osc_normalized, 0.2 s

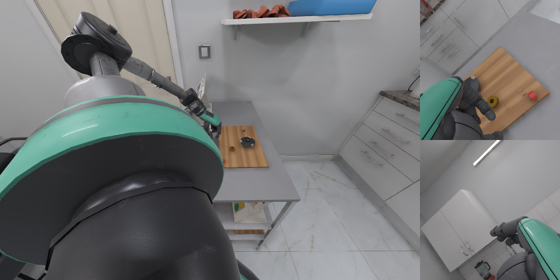R 510 -246 642, 82 57 4, 51 -76 40, 96, tips 15 -12 123, 21 106 124, 4 106 125, -13 107 122, -28 104 102. L 300 562 127, -1 1 -100, -84 55 1, 7, tips 15 -31 125, 16 -63 125, 6 -44 74, -10 -40 66, -22 -39 59. Base. Head 63 40. Camera 53 76 568, 33 69 -65, 89 -45 -3

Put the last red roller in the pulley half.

[0.000, 0.000, 0.000, 0.000, 0.000, 0.000, -1.00, 0.000, 0.000, 0.000, 0.000, 0.000, 0.000, 0.000, 0.000, 0.000, 0.000, 0.000, 0.000, 0.000, 0.000, 0.000, -0.005, -0.073, -0.017, 0.019, -0.027, -0.225, 0.85, 0.000, 0.000, 0.000, 0.000, 0.000, 0.000, 0.000, 0.000, 0.000, 0.000, 0.000, 0.000, 0.000, 0.000, 0.000, 0.000, 0.000, 0.000, 0.000, 0.000]
